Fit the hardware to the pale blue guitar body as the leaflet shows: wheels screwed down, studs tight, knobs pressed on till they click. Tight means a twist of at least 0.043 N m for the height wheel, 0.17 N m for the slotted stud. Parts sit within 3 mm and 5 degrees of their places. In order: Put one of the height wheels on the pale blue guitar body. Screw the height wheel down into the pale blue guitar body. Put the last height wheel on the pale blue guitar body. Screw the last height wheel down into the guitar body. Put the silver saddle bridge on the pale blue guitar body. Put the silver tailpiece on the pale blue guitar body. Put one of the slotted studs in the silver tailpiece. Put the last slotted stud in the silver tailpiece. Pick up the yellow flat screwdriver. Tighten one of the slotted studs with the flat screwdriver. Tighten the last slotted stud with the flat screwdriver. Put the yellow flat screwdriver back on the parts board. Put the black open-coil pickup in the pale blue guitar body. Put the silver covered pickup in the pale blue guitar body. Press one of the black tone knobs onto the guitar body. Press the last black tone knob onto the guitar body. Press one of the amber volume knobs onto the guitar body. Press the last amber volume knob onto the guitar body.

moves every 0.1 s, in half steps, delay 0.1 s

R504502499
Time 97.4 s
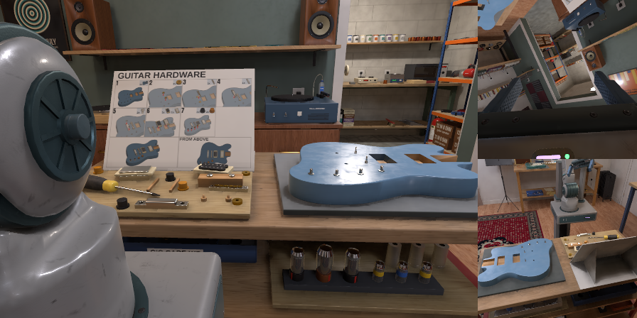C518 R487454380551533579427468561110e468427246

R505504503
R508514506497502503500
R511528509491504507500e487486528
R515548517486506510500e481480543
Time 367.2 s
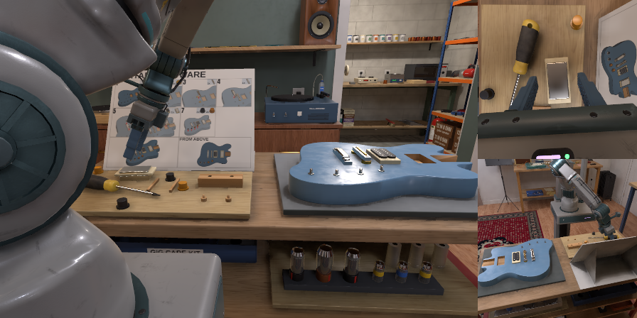C518 R438552410457590498495500600060e511453349

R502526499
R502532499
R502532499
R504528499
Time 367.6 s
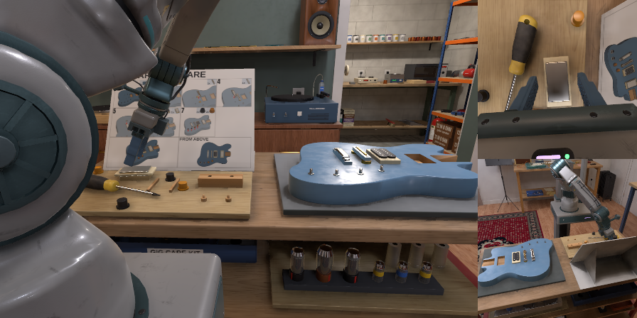C518 R437557411457590498495500600060e511455351

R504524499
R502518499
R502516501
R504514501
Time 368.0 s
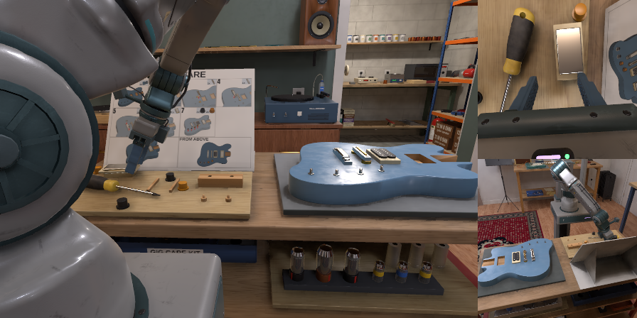C518 R437561411457590498495500600060e511458353

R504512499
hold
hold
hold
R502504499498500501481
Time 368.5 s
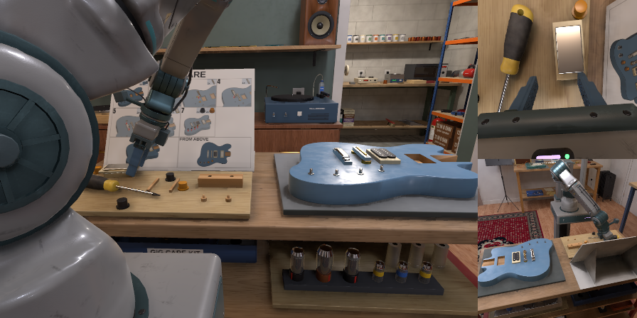C518 R437563411456590499495499600060e511458354

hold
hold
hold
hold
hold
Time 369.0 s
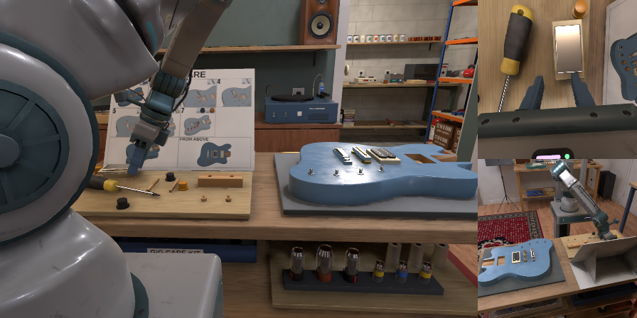C518 R437563411456590498496500600041e511459354

R504486499500500500519
R502470501
R489460505
R474464511
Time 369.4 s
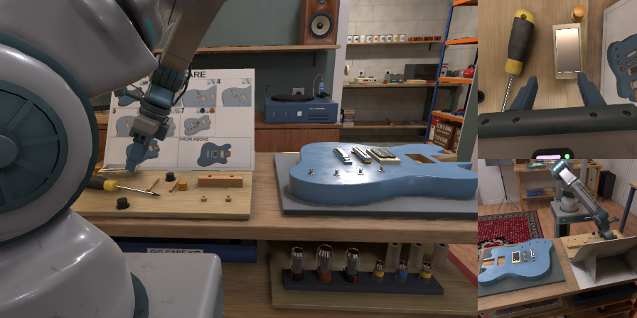C518 R437559411456590498496500600060e511457352

R461472517498502501500
R457482518
R461490517501502502500
R468494513
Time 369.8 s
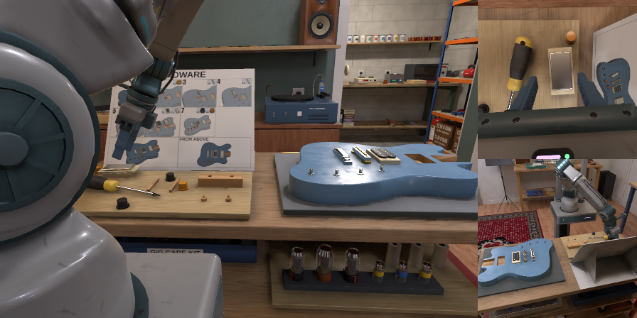C518 R429553414456590498497500600060e506455354

R483496507e465504522
hold
hold
hold
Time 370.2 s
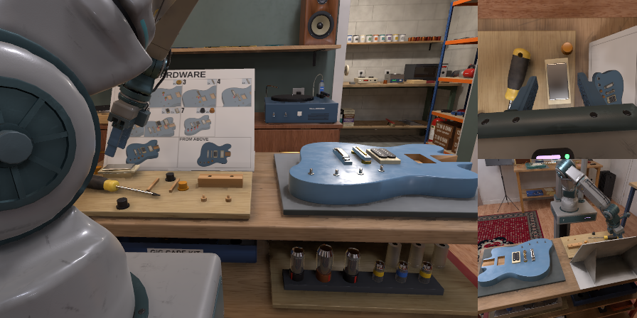C518 R425552415456590499497500600060e504455356

hold
hold
R502516499
R502528499
R502534499
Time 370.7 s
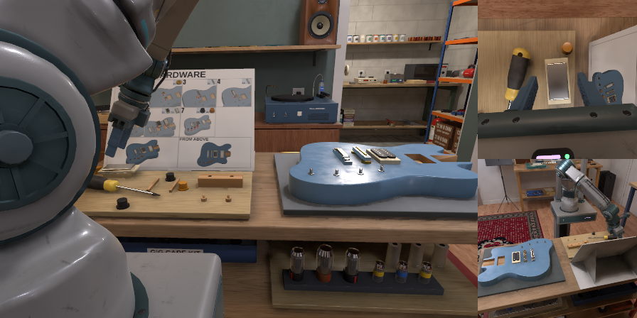C518 R425553415456590499497500600060e504456356

R504532501
R504528499
R502522501
R502518501
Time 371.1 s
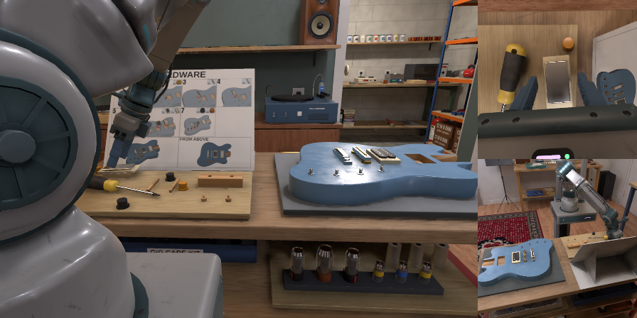C518 R425559415456590499497500600060e504459358

R504518499
R504514499
R502510499
R502506501
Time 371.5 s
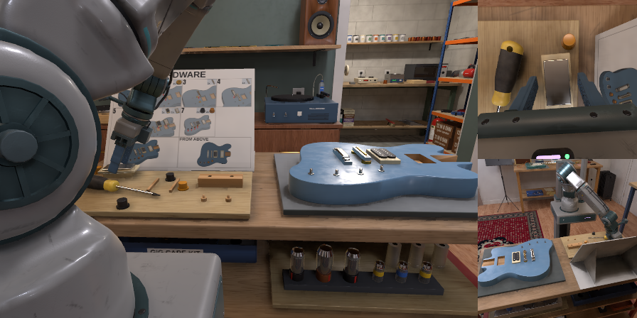C518 R425563415456590499497500600060e504461360

hold
hold
R504502499500500500481
hold
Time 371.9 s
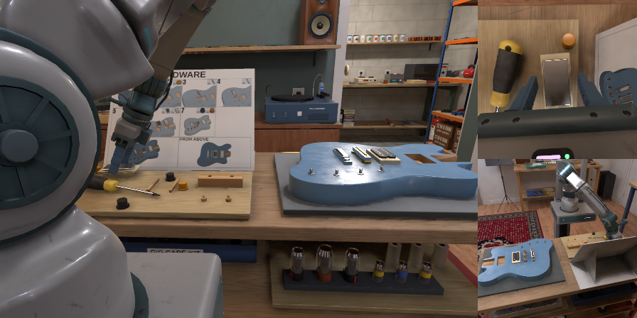C518 R425563415456590499497500600060e504461360

hold
hold
R502502499
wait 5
R502502499
hold
hold
R502480499
R502458499500502500500
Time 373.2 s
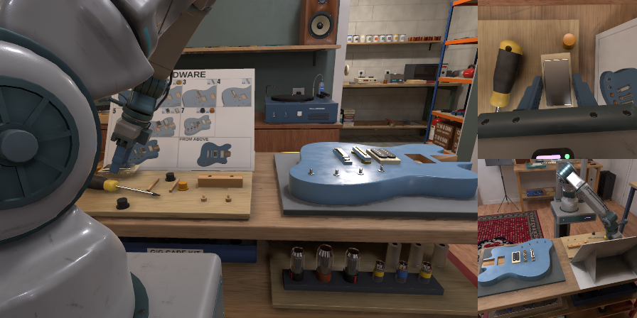C518 R425563415456590499497500600045e504461360

R504438499499508496500
R512430499500514492500
R532422502503520487500
R560422500507524479500
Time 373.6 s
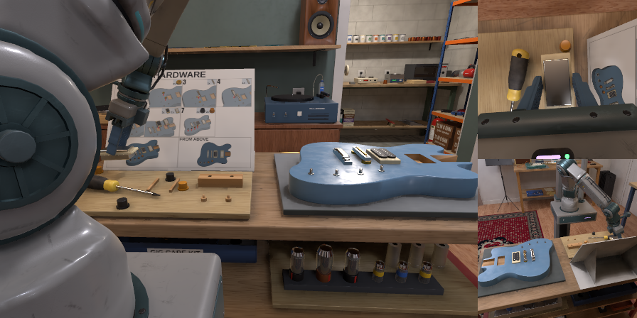C518 R426549415460591502504499600045e502452354

R593438499511530472500
R618456500516534467500
R633476500519536465500
R639488499521536465500
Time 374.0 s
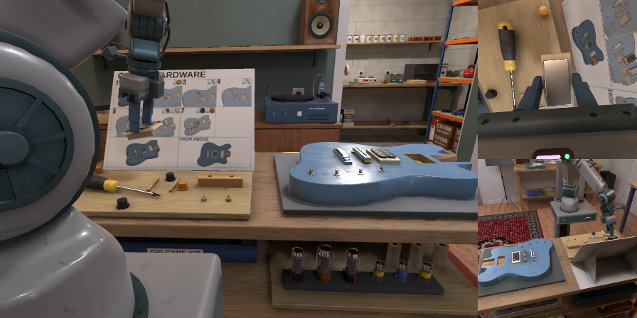C518 R446537415481597518525487596045e494435338

R638496497522534469500
R638498497522534473500
R638500495517534481500
R634500496514532490500
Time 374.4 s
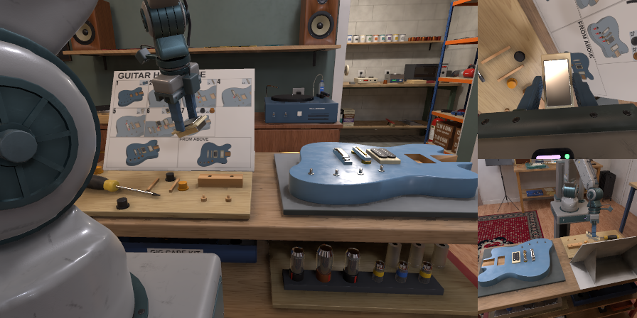C518 R474536415508593535544465583045e485427327

R631502494510530499500
R633502492508528506500
R630502491505528509500
R628500491503528512500
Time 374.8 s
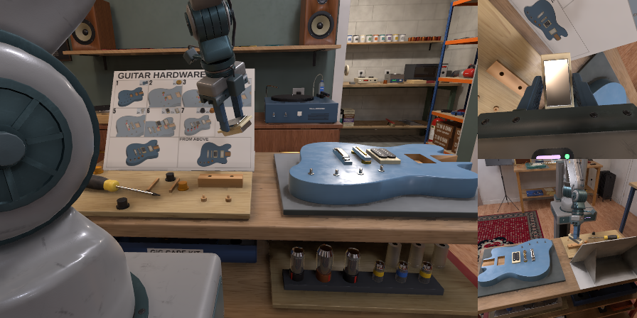C518 R502536414516591539560460569045e489427324

R626502492505528511500e539508491
R628502491505526511500e541510491
R628502491505526511500
R626500492504528513500
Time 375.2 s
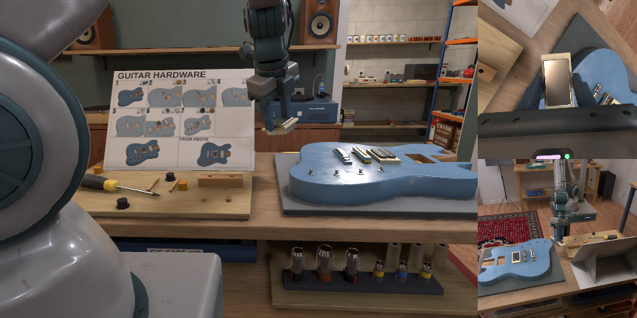C518 R528536412516591538576464554045e503430322

R626500492502528516500
R626502492501526518500
R624502492502526522500
R623502493503526524500
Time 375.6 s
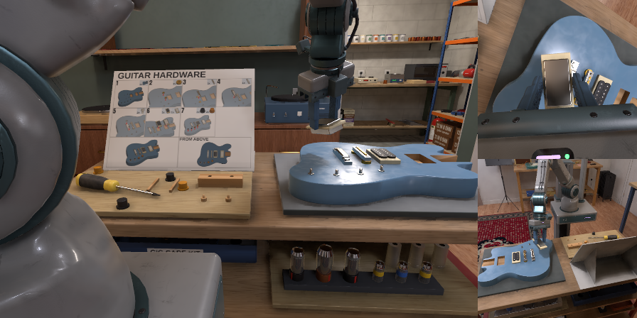C518 R554536410512592537589474537045e518438320

R623502493505526524500
R623502495504524522500
R621502495505524519500
R615504497507524517500
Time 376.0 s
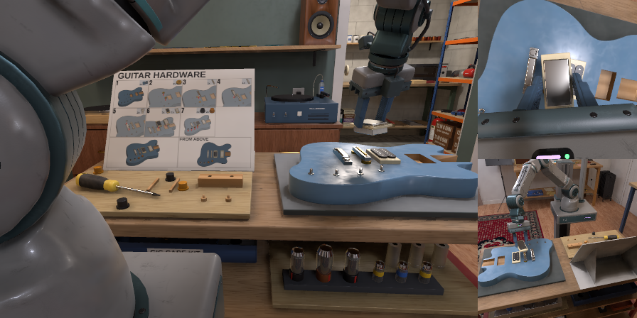C518 R579536409502593537598490519045e534451319

R605508498508524512500
R598510500507522509500
R584516502507518504500
R569524501507514502500
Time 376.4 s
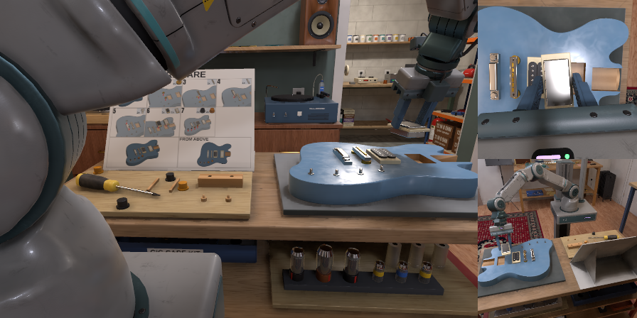C518 R600538408500591541600498503045e544466322

R548532501505512503500
R530532502502512501500
R516522504
R507508504502502499500
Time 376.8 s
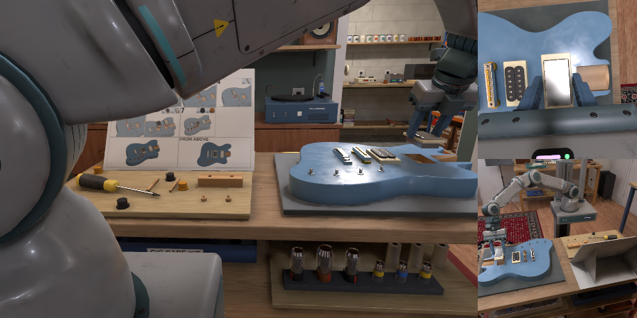C518 R608544408503590544600500494045e548475324

hold
hold
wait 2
R507500504
hold
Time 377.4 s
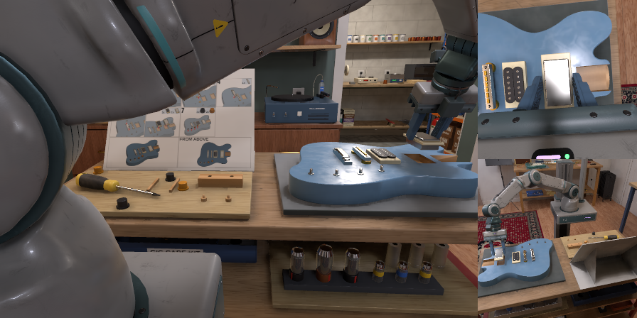C518 R608545408503590544600500494045e548475323

hold
R507502504
hold
hold
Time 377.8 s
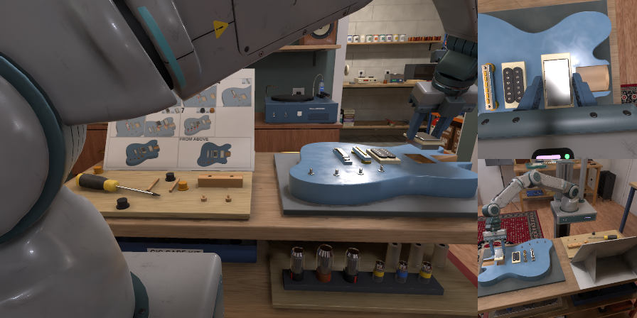C518 R608545408503590544600500494045e548475324

R505512503498500501500
R507524502
R507532502
R507530502
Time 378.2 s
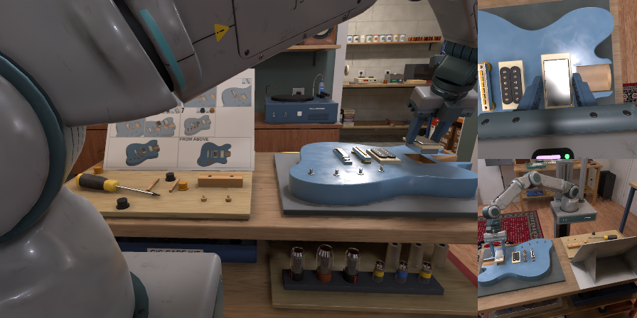C518 R608548408503590543600500494045e548476324

R505526503
R505524503
R505522503
R507520502
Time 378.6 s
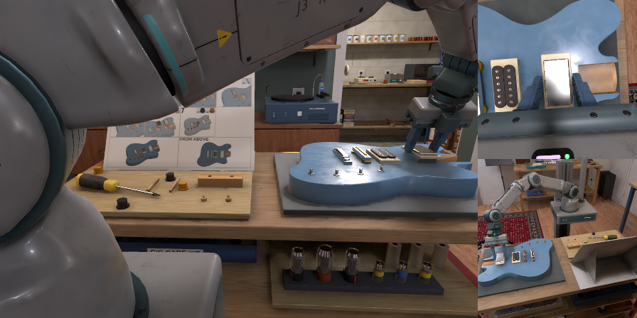C518 R608553408503590543600500494045e549479324

R507516504
R507512504
hold
hold
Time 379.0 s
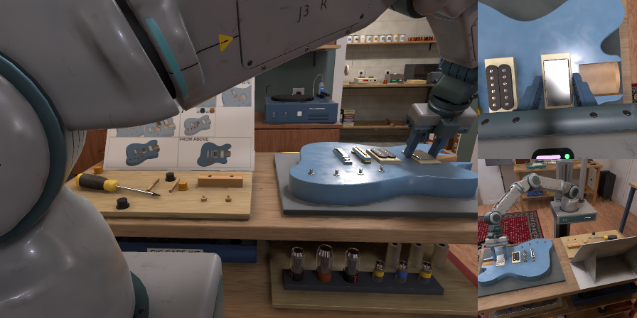C518 R608556408503590544600500494045e550480324

R505504503499500502514
R505504503498500501509
hold
hold
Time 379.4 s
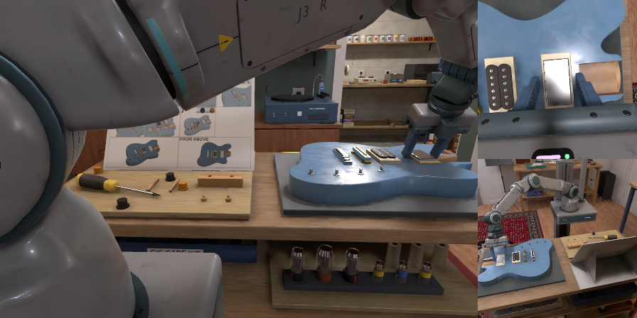C518 R608556408503590543600500494054e550480325

hold
hold
R505480505e486454485
R501460504500498500482e481440483
R478450502500492500500e468416482
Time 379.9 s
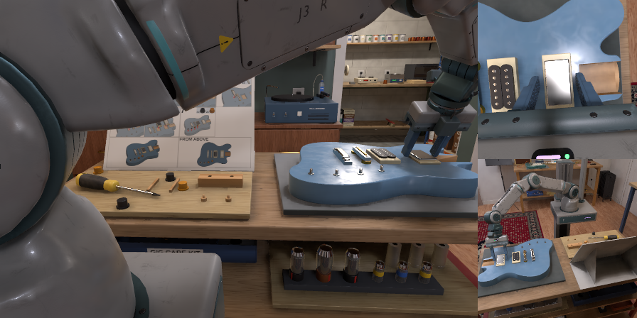C518 R608553408503590543600500494054e550480324

R447456502497486497500e457398481
R419470502493482491500
R401480501492480488500
R387490503490478480500
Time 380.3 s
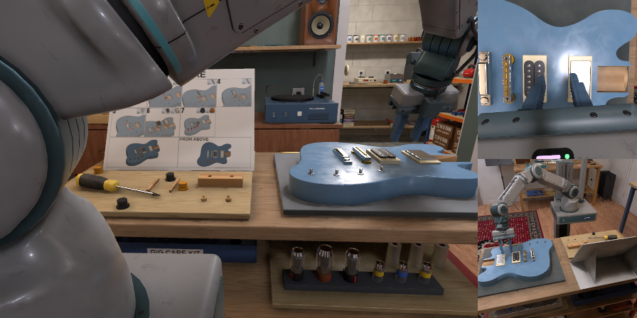C518 R594545408503591541600495504036e545467321

R378498503491476474500
R376502502492476471500
R375504500492478471500
R374504502493478475500
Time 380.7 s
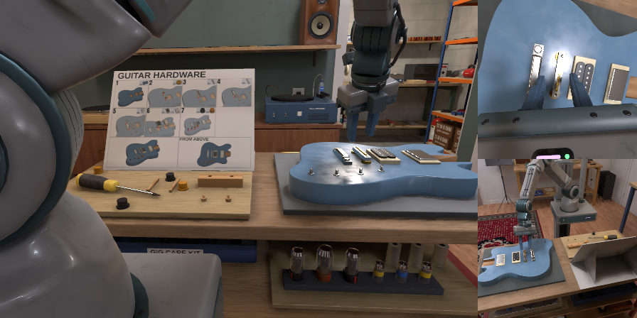C518 R569543408515592537595476521036e530448321

R372502503493476481500
R373502500494474485500
R374502502492474488500
R372504503493474490500
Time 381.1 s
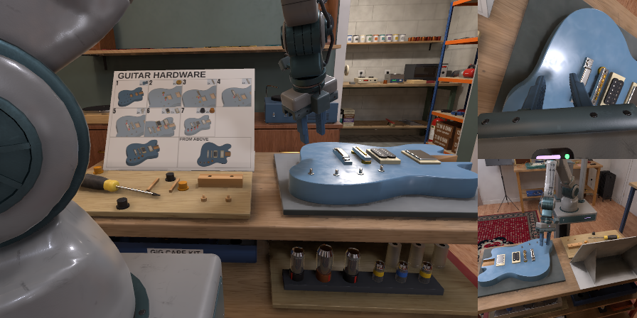C518 R541543408522590537585464539036e510435325

R372502503492474492500
R371502501491472496500
R370502503490470501500
R366504502489470513500
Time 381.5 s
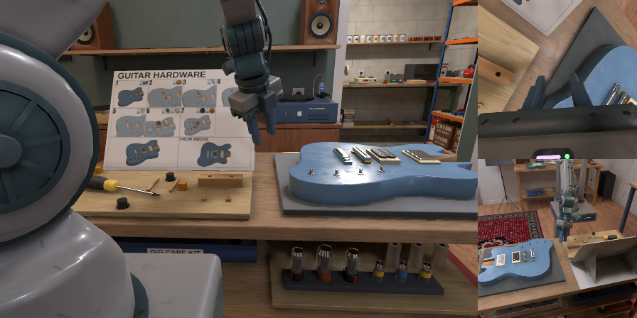C518 R513544408519591536574463556036e494429326

R363504501486468525500
R366506498485466535500
R369508499487466541500e541518513
R382512500488468539500e544526525
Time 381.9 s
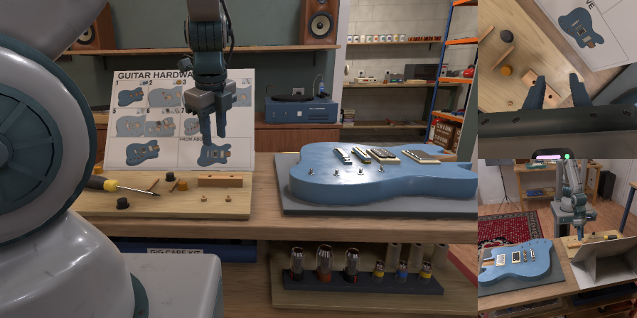C518 R484544408495596529563481575036e495429325

R396516500491472534500
R415526499495476526500
R434534500497482519500
R461540501497486513500
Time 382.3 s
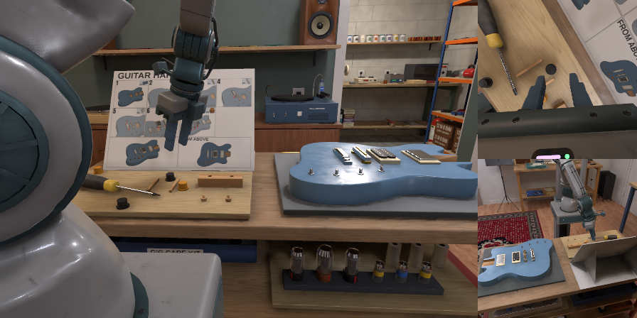C518 R463548407470593520550497587036e506436330

R482540501500488508500
R496526499
hold
R502502499
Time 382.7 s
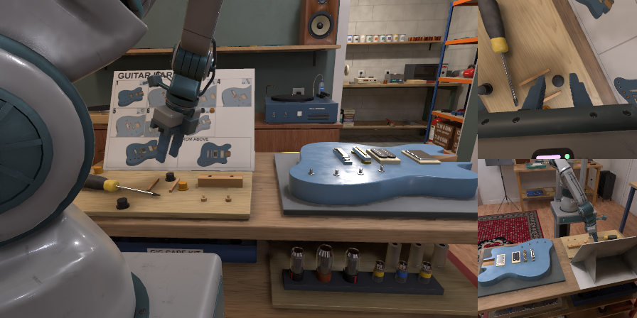C518 R459554407465592518544500590036e511442336

hold
R504504501498502501500
R504510501498510501500
R502518501500520500500
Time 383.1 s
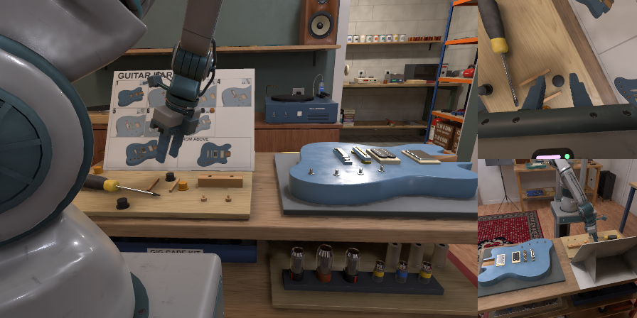C518 R459555408465592518545500589036e511442336

R502522501500522500500
R504522501500518500500
R506522500500512500500
R504522499500508500500
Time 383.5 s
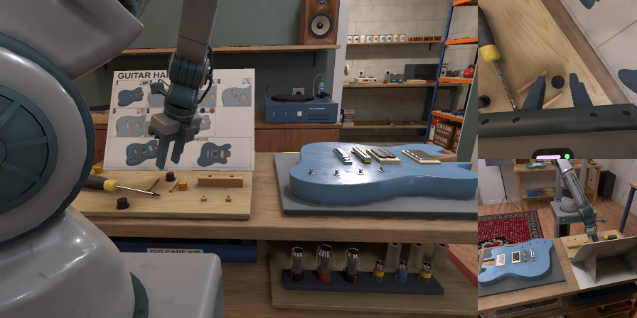C518 R459559408467592523557500582036e508442338

R502522499
R502522499
R504520499
R504518499
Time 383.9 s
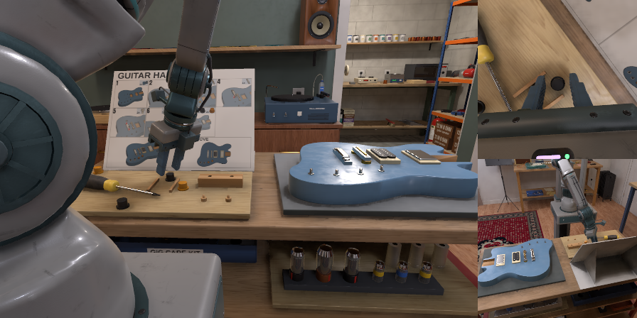C518 R459563408468592523559500580036e508443341

R502514501
R502510501
hold
R504504499
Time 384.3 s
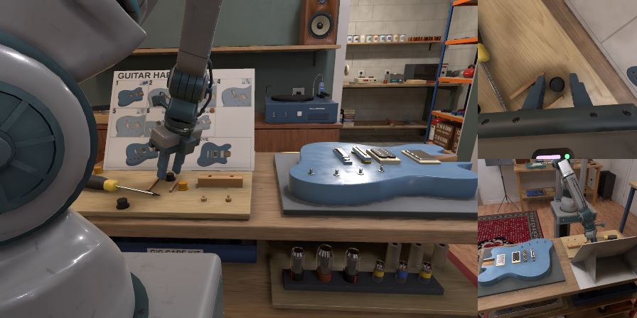C518 R459565408468592524559500580036e508445342

R504504499500500500477
hold
hold
hold
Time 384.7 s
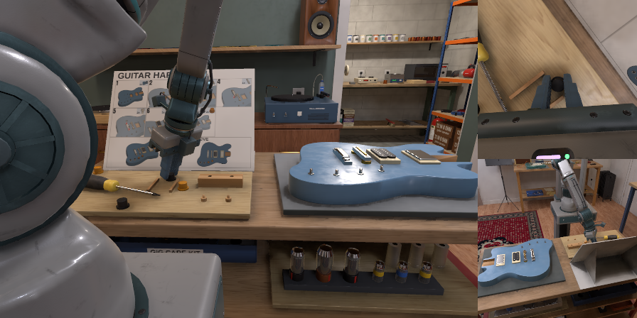C518 R459565408468592524559500580018e508445342

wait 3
R502502499
hold
R501502498
hold
R504502499
hold
R504498501
R502482499
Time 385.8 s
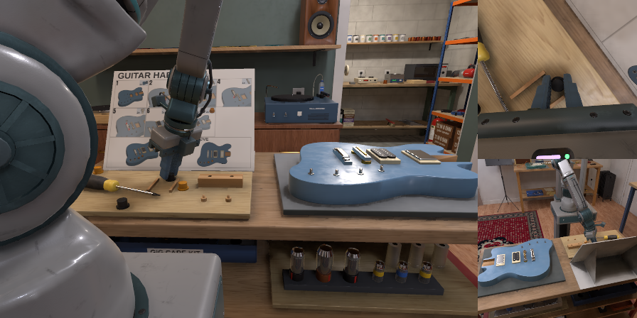C518 R459565408468592524559500580018e508445342

R504460499500502500500
R510440499498514494500
R520432498496530487500
R543432492500544477500
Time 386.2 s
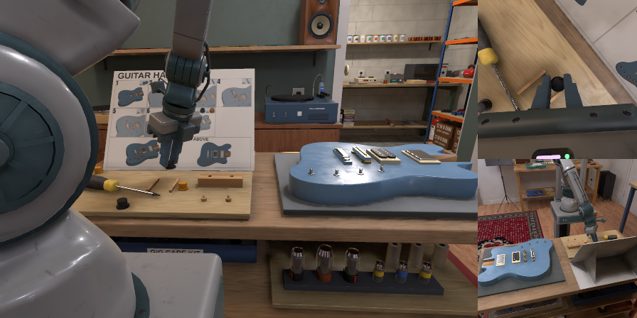C518 R460556408472593525565499576018e505439337

R574436483504552470500
R605446475508558471500
R623462472512562478500
R630480468511562495500
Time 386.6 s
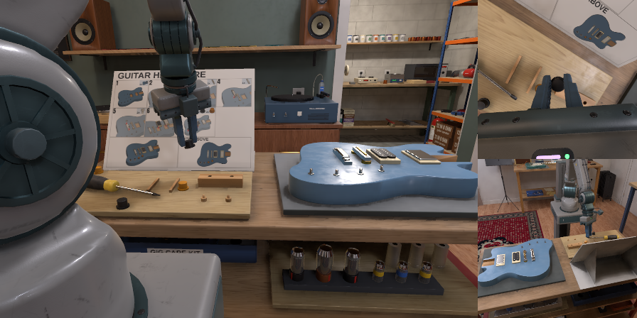C518 R476543404502594534587481546018e482425325

R633492465509562510500
R634500460507560519500
R630504460506558521500
R622506462502556522500
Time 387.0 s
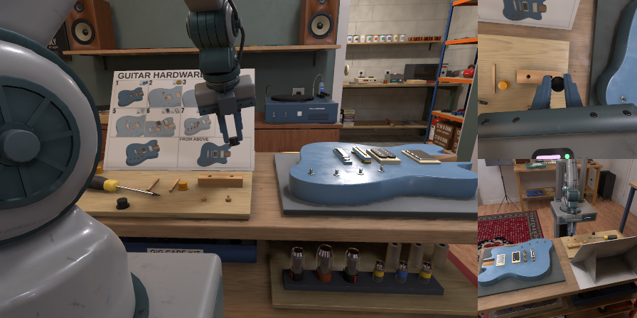C518 R502541397511592537599487502018e483423318

R616506463502554520500
R609506465500550515500
R597508469500546506500
R586514474502540499500
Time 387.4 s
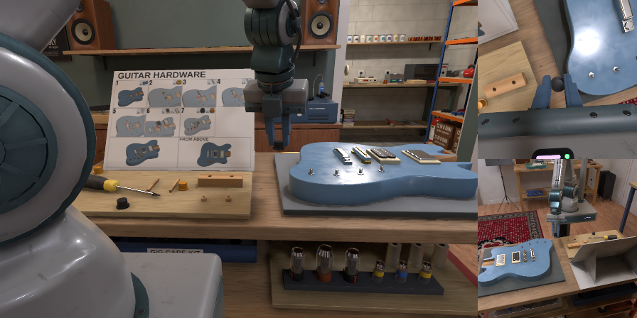C518 R523542390512593534595499468018e493425316

R575518479503534497500
R555522482503528497500
R539526489503522497500
R521520494503514497500
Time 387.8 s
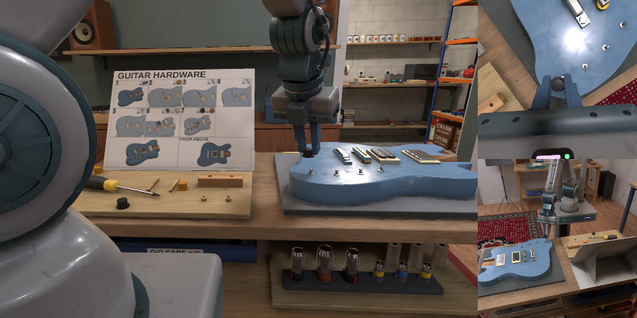C518 R539545386522592532582500443018e496427319

hold
hold
hold
R506510498
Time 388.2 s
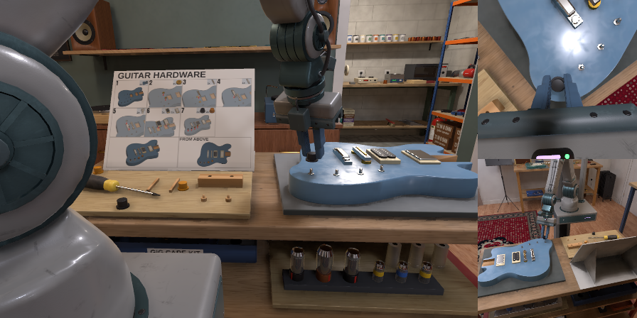C518 R540547386524592532580500440018e496428321

R506516500
R504520501499500502500
R504520501
R504522499
